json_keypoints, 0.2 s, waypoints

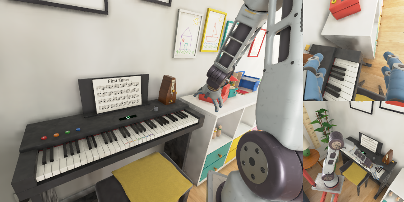R 446 -531 890, 4 -66 -75, -89 32 -33, 126, tips 18 -74 146, 18 74 146, -18 74 147, -18 -74 147. Base. Camera 496 288 1189, 31 -86 -40, -93 -37 6
{"arm": {"points": [440.7, -452.0, 979.7, 510.5, -554.6, 913.8, 380.8, -507.8, 865.5], "thumb": [18.3, -74.1, 146.5], "index": [18.4, 73.6, 146.5], "middle": [-18.4, 73.7, 146.6], "ring": [-18.4, -73.7, 146.5]}, "base": [0.0, 0.0, 0.000]}

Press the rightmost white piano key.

{"done": true}
